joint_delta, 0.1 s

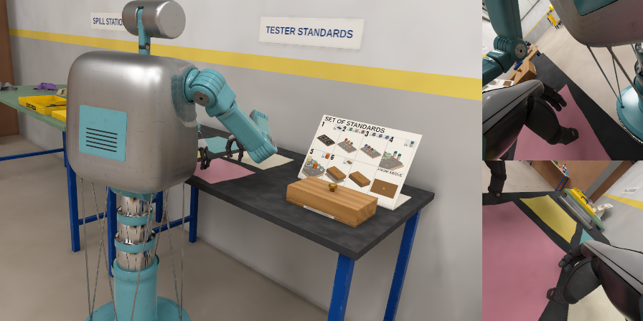R joints 40 30 -32 89 66 -74 -40, 506 -160 43, 0 1 -100, 39 92 2, 49, tips 15 15 125, 21 79 126, 4 80 126. L joints 48 10 -67 99 68 -76 -40, 313 -79 42, -1 -1 -100, 39 92 -1, 50, tips 15 -14 124, 21 -79 125, 4 -79 126. Torso joints 349. Base. Camera -1022 -796 548, 89 35 -30, 39 -92 8

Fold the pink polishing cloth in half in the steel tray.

R481504501497494519494501t500500500i500500500m500500500 L489499494482500515473501t500500500i500500500m500500500
